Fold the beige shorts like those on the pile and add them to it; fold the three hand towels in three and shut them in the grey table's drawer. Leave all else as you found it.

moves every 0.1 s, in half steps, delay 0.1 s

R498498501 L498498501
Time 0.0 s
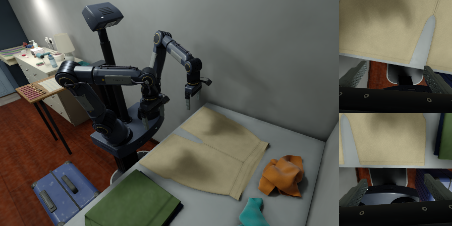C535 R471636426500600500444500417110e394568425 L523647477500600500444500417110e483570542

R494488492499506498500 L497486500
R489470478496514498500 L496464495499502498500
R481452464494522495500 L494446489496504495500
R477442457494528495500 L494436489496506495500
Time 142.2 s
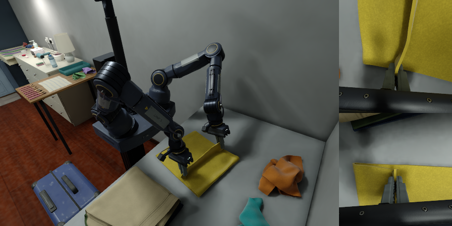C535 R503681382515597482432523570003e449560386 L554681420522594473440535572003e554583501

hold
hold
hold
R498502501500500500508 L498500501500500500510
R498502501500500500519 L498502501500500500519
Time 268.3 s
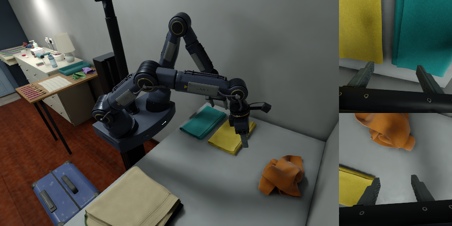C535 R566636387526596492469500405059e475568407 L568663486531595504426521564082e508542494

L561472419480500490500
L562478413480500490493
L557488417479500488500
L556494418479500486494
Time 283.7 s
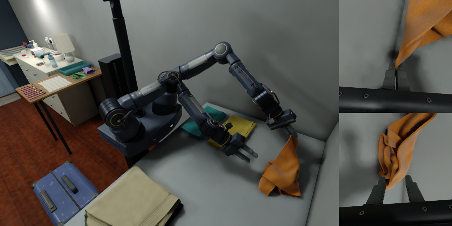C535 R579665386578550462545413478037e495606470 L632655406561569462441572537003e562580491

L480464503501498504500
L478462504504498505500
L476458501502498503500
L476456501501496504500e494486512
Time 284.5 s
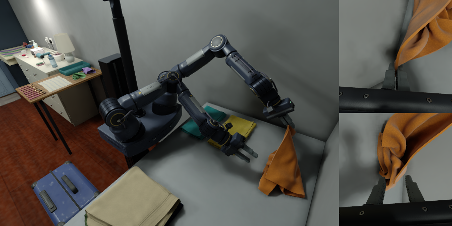C535 R579665386578550462545413478037e495606470 L624640407559573465437568537003e558572495

L487482500
hold
hold
hold
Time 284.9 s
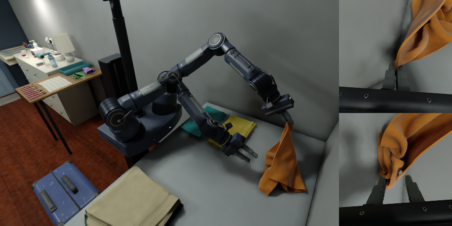C535 R579665386578550462545413478037e495606470 L622636408558574467436567537003e557570495

hold
hold
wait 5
R500500497506504495497
R506500495512510489496
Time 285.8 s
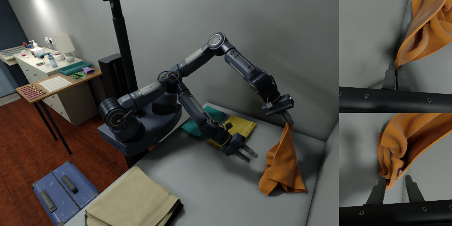C535 R579665386578550462545413478037e495606470 L622636408558574466436567537003e557570495

R511500492515514484500
R513500490517514482500
R513500488519516478500
R514500489520516477497
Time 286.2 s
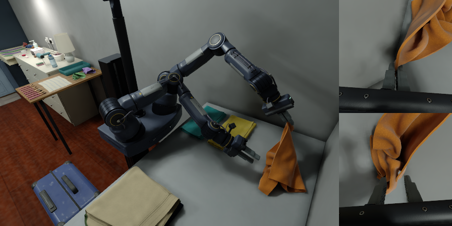C535 R583665384580544459529412462033e496608469 L622636408558574466436567537003e557570495

R516502488520518477500e508528491
R515502486520518477500e507524492
R515502486522518476500e505522494
R513500488522516479496e507520490
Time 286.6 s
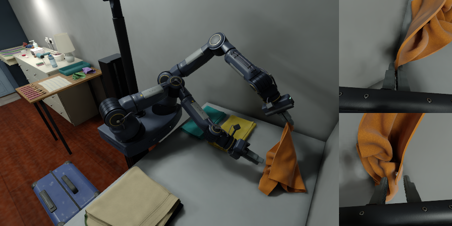C535 R586666382581538455511416448030e497612467 L622636408558574466436567537003e557570495

R513500490520516480500
R513500490517516480500
R510500490515512484500
R508500491512510486500
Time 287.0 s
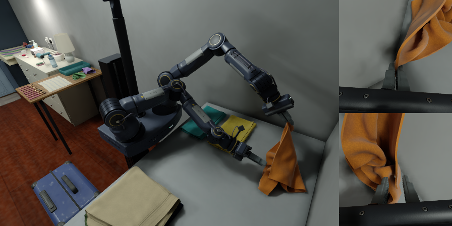C535 R589666380581533451492424436026e498616466 L622636408558574466436567537003e557570495

R504498495508506491500
hold
hold
hold
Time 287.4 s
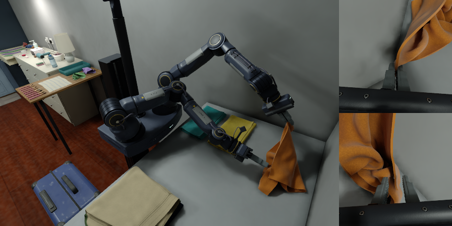C535 R590666379581531450486428432026e499618465 L622636408558574466436567537003e557570495

R501500494
R504500489
R506500485
R508500484
R510502483
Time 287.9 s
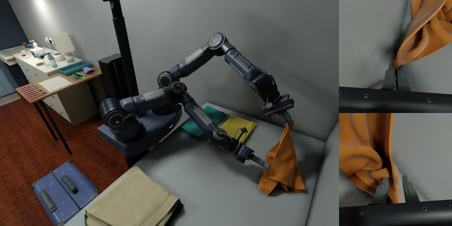C535 R592667376581531450486427433026e500618462 L622636408558574466436567537003e557570495

R512504483
R514506482
R514506482
R508506481
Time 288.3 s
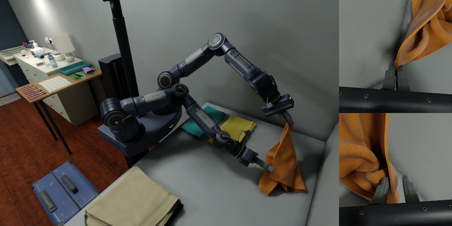C535 R595668372581531450486427433026e502620457 L622636408558574466436567537003e557570495

R503506480
R498506481
R494506482
R492504483
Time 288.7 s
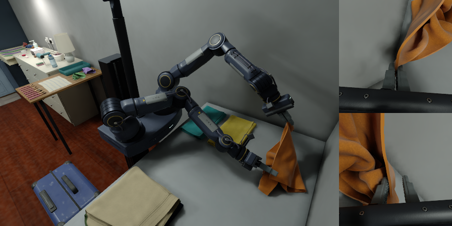C535 R596670369581531450486427433026e503621455 L622636408558574466436567537003e557570495

R493502488
R494502492
R495500496
hold
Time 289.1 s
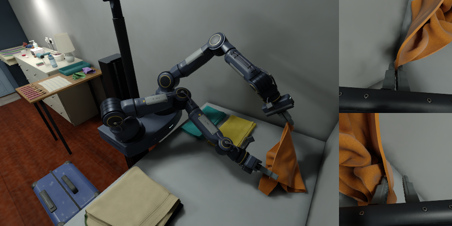C535 R596671366581531450486427433026e504622453 L622636408558574466436567537003e557570495

hold
R498500501500500500493
R498502501500500500486
R498504501
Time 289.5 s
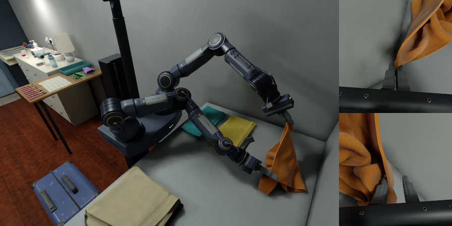C535 R596671366581531450486427433026e504622453 L622636408558574466436567537003e557570495

R498504501499500498481
R498504501
R498502501500500500492
R497500500
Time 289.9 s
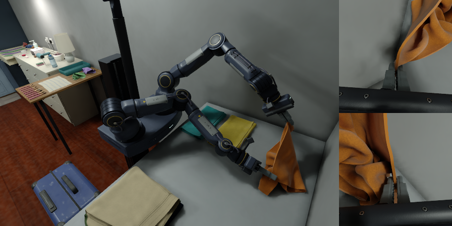C535 R596672366581531450486427433003e504624453 L622636408558574466436567537003e557570495

R497500500
hold
hold
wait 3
R494482499496498505500 L496486501
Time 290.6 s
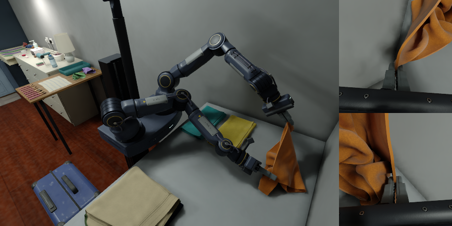C535 R596673367581531450486427433002e504624453 L622636408558574466436567537003e557570495

R489464498494496512500 L494476499
R484454499494496515500 L493472500500502500500
R483454498493496518500 L493472500502502499500
R483454498493494518500 L493470500502502499500
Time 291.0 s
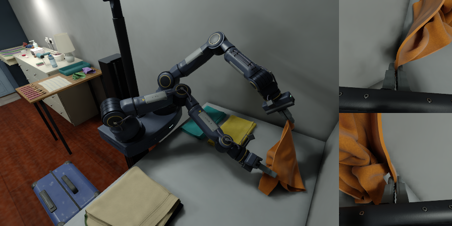C535 R594666366579536450494424436002e504609452 L622632408558574466436567538003e555568496

R482452496493494520500 L490468497
R479448496491494522500 L490466497500502500500
R479446496493492520500 L489466498502502499500
R478444494491492522500 L488466497502502499500
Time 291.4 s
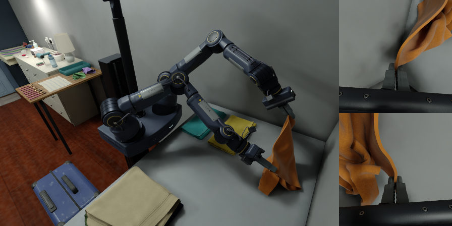C535 R591655366575544451508420440002e500590446 L621626407558574466437567539003e554566497

R476444491491494522500 L485466496502502499500
R474442492493494520500 L485464496
R471440492496494521500 L485462496501504502500
R468438491499494518500 L482462496
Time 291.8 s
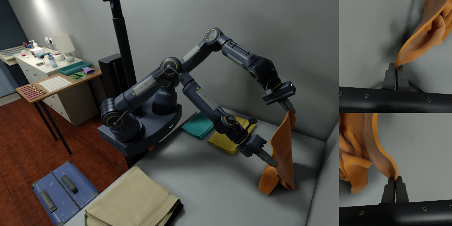C535 R586644364570552452523419446002e491568431 L618619407558574466438567541003e552563498

R467438490501496514500 L480462497503502500500
R466436488501496514500 L476462495
R465434487501496514500 L474462492503502500500
R461430485504496515500 L471462492504502502500e496496495
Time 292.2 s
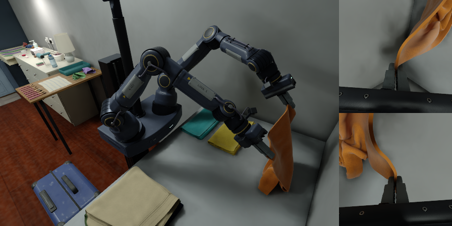C535 R580632362566559454532422446002e479556415 L615612406557575466439566543003e550561498

R459434486504496515500 L470460493
R459436486502494516500 L470460493501502502500
R458434484502494516500 L466458491501502502500
R456434485502496516500 L464460492504502502500
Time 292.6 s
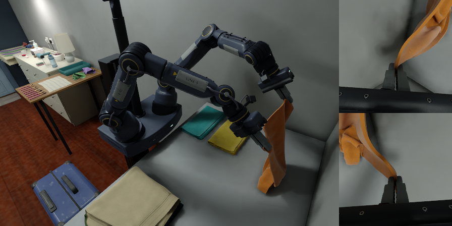C535 R572618359560567456542427447002e465550401 L609604404556576466439565545003e548559497

R456434485502496516500 L461458492504502502500
R454434485502496516500 L461456492
R452434486504496515500 L460454493503502500500
R452434489502498513500 L457454493504502502500
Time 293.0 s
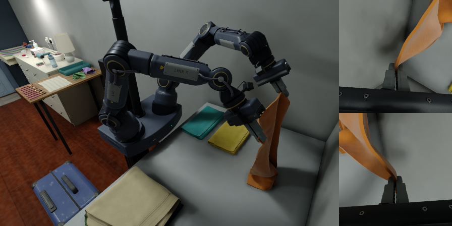C535 R563604355554574459552433447002e456547396 L602595402554577467439564547003e544556496

R449432489503498510500 L454450492502502503500
R447430490503498508500 L450446493504502505500
R443432491503498508500 L446444495505502504500
R442436493502498509500 L445448494504502502500
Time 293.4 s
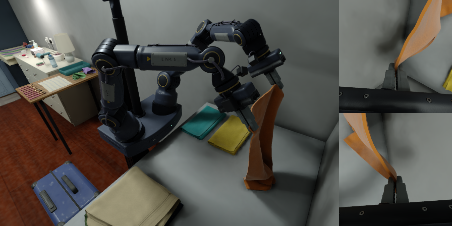C535 R553589353549579462558438447002e448544395 L592585400552579468438561549003e541553494

R441436495502498509500 L444446495504502502500
R442440499503500508500 L444448502
R442444503503500508500 L445450507502502503500e487492490
R446448511502498506500 L447452513504502505500
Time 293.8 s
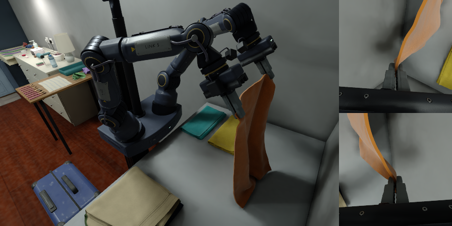C535 R539575351544582464562443446002e439541396 L579572400551580469438559552003e535550491

R448450517502498506500 L449456516505500504500
R443448521 L443454521505500504500
R441450522502500503500 L443454523
R441454525 L442454529502500503500
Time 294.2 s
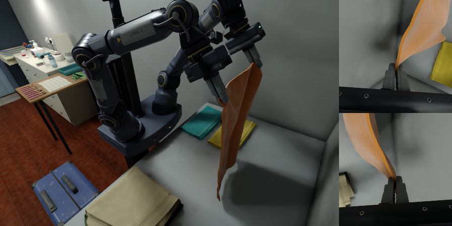C535 R527564355542584465564446446002e431539398 L568563403548583471437556554003e531547491

R442456529502500503500 L440458530504500505500
R441464532 L443466531504500505500
R441470532 L444472532504500505500
R444480532502500503500 L445480534
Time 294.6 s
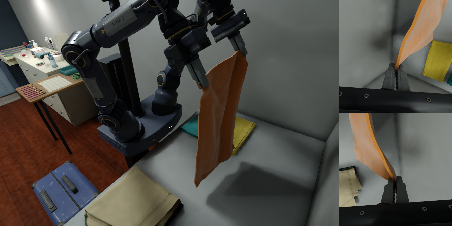C535 R517556360541585466565447445002e424538400 L557555408547584472436554555003e527544492

R448488534 L447488535502500503500
R451496535502500503500 L452496536504500505500
R452498536502500503500 L455500537504500505500
R455498537502500503500 L454500535502500503500e492496526
